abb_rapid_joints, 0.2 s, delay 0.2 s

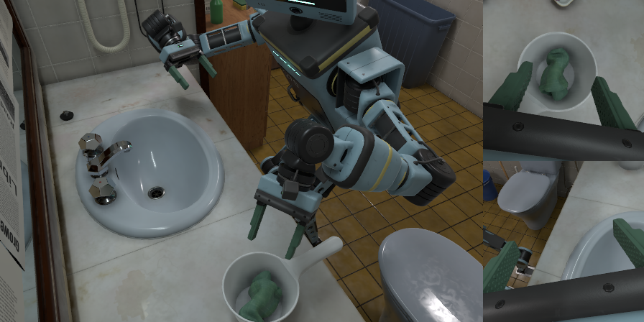R joints 99 23 -39 98 -66 88 -47, 463 -20 1053, -32 80 -51, 89 44 13, 110. L joints 112 78 -54 100 -115 95 47, 534 563 1035, 47 31 -83, 55 -83 0, 70. Torso joints 334. Camera 760 892 1631, -31 -65 -69, -91 42 1
T_ROB_R: MoveAbsJ [98.8,23.4,-38.6,97.6,-66.5,88.5,-47.1], vmax, fine, tool0;
T_ROB_R: g_MoveTo 110.0;
T_ROB_L: MoveAbsJ [112.2,77.8,-53.6,99.7,-115.1,95.3,47.4], vmax, fine, tool0;
T_ROB_L: g_MoveTo 70.3;
Set_torso [333.8];

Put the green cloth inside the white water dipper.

T_ROB_L: MoveAbsJ [112.2,78.0,-53.4,100.3,-115.3,95.2,47.6], vmax, fine, tool0;
